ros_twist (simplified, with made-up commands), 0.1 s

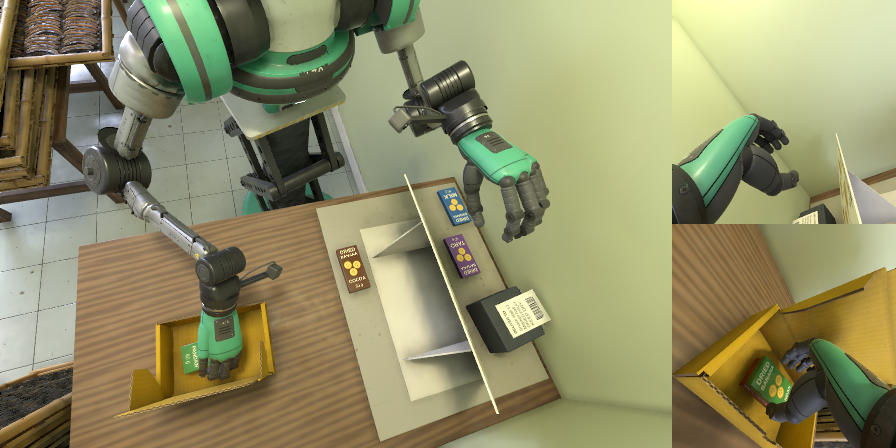R 426 -409 898, -10 -38 -92, 97 -24 0, 63, tips 15 7 124, 21 86 125, 4 86 125, -13 87 121, -28 88 109. L 541 42 1223, 70 -11 -71, -70 12 -71, 42, tips 14 -19 124, 21 -75 125, 4 -75 125, -12 -76 122, -27 -78 109. Base. Camera 537 -296 1606, -28 32 -91, 55 83 12

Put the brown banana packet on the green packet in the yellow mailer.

right_twist: {linear: {x: -0.059, y: 0.012, z: 0.162}, angular: {x: 0.21, y: -0.02, z: 0.48}}
right_gripper: {position: 0.063}
right_thumb: {thumb_x: 0.000, thumb_y: 0.000, thumb_z: 0.000}
right_index: {index_x: 0.000, index_y: 0.000, index_z: 0.000}
right_middle: {middle_x: 0.000, middle_y: 0.000, middle_z: 0.000}
right_ring: {ring_x: 0.000, ring_y: 0.000, ring_z: 0.000}
right_little: {little_x: 0.000, little_y: 0.000, little_z: 0.000}
left_twist: {linear: {x: 0.000, y: 0.000, z: 0.000}, angular: {x: 0.00, y: 0.00, z: 0.00}}
left_gripper: {position: 0.042}
left_thumb: {thumb_x: 0.000, thumb_y: 0.000, thumb_z: 0.000}
left_index: {index_x: 0.000, index_y: 0.000, index_z: 0.000}
left_middle: {middle_x: 0.000, middle_y: 0.000, middle_z: 0.000}
left_ring: {ring_x: 0.000, ring_y: 0.000, ring_z: 0.000}
left_little: {little_x: 0.000, little_y: 0.000, little_z: 0.000}
cmd_vel: {linear: {x: 0.000, y: 0.000}, angular: {z: 0.00}}
